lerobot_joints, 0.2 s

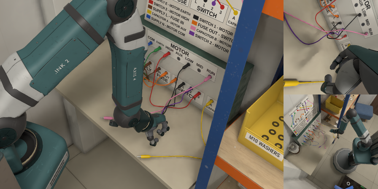R joints 41 49 133 -44 -29, 384 -286 879, -9 -31 -95, 95 -31 1, 8, tips 18 30 107, 18 64 108, 6 43 74. Torso joints 759. Base. Camera -258 -393 1717, 69 19 -70, 27 -96 1
{"j1.pos": 41.1, "j2.pos": 49.5, "j3.pos": 132.8, "j4.pos": -43.8, "j5.pos": -29.2, "grip.pos": 9, "thumb_x.pos": 17.8, "thumb_y.pos": 30.2, "thumb_z.pos": 106.6, "index_x.pos": 17.6, "index_y.pos": 63.6, "index_z.pos": 107.8, "middle_x.pos": 6.2, "middle_y.pos": 43.4, "middle_z.pos": 74.0, "t1.pos": 759.4, "forward.pos": 0.0, "left.pos": 0.0, "turn_left.pos": 0.0}

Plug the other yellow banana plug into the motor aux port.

{"j1.pos": 41.0, "j2.pos": 54.8, "j3.pos": 133.4, "j4.pos": -49.7, "j5.pos": -31.0, "grip.pos": 9, "thumb_x.pos": 17.9, "thumb_y.pos": 30.1, "thumb_z.pos": 106.7, "index_x.pos": 17.6, "index_y.pos": 63.2, "index_z.pos": 107.8, "middle_x.pos": 6.1, "middle_y.pos": 43.6, "middle_z.pos": 74.3, "t1.pos": 759.5, "forward.pos": 0.2, "left.pos": 0.0, "turn_left.pos": 0.0}
